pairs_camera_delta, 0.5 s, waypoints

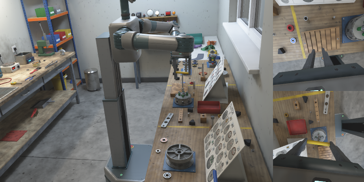R 340 -137 1949, 11 91 41, -88 -10 46, 99. L 339 -120 2264, 10 91 40, -19 41 -89, 29. Base. Camera 953, -10 -91 -40

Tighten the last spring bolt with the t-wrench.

R: position x=+2 y=+19 z=+9 rotation rx=-0.1 ry=-0.5 rz=-0.1 grip=-11 | L: position x=+0 y=+0 z=+0 | base forward=+0 left=+0 turn_left=+0.0
